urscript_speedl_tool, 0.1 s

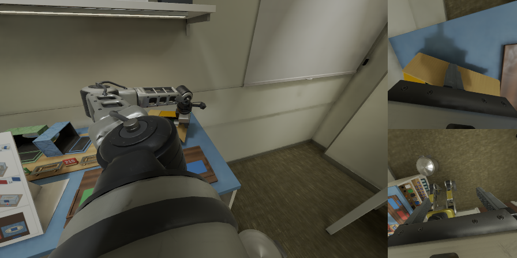R 352 48 -204, 0 100 0, 31 0 -95, 110. L -38 411 607, 2 95 31, -8 31 -95, 0. Base. Head 72 35. Camera 477, 0 58 81, 100 0 0

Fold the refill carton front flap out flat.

speedl(in_tool([0.000, 0.000, 0.000, 0.00, 0.00, 0.00]), a=5) # right
rq_move(0) # right
speedl(in_tool([-0.008, 0.001, 0.010, -0.01, -0.03, 0.00]), a=5) # left
rq_move(255) # left
set_base([0.000, 0.000, 0.00])
set_head([0.00, 0.00])
